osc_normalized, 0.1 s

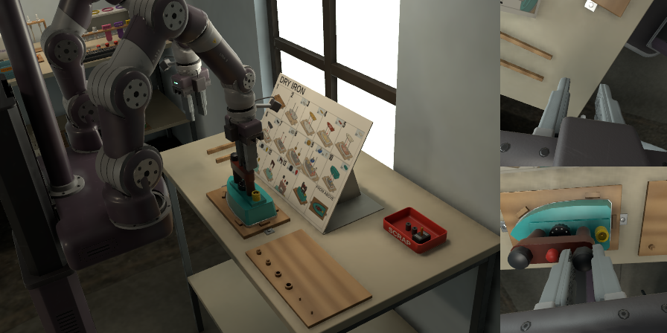R 368 -76 987, 0 0 -100, 12 -99 0, 23. L 343 179 1036, 0 1 -100, -96 -27 0, 33. Base. Camera -113 -1151 1664, 36 79 -51, 88 -46 -10

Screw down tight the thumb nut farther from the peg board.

[-0.003, -0.001, -0.010, 0.000, 0.000, 0.000, 1.00, 0.000, 0.000, 0.000, 0.000, 0.000, 0.000, 0.30, 0.000, 0.000, 0.000]
